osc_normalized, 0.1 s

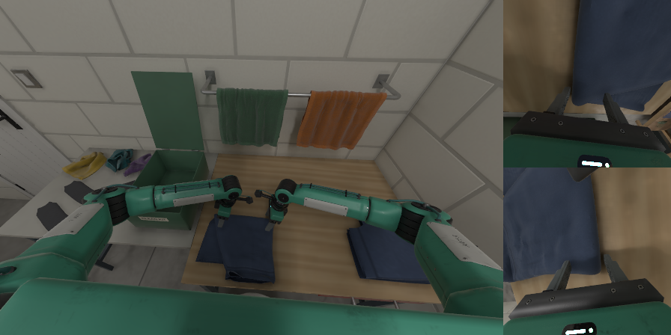R 483 -43 842, -11 25 -96, 99 -1 -12, 65. L 486 164 840, -12 26 -96, -99 0 13, 65. Base. Camera 136 6 1555, 68 5 -73, 7 -100 0

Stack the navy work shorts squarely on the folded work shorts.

[0.002, 0.001, -0.028, 0.000, 0.000, 0.000, -0.18, -0.001, 0.004, -0.027, 0.000, 0.000, 0.000, -0.18, 0.000, 0.000, 0.000]
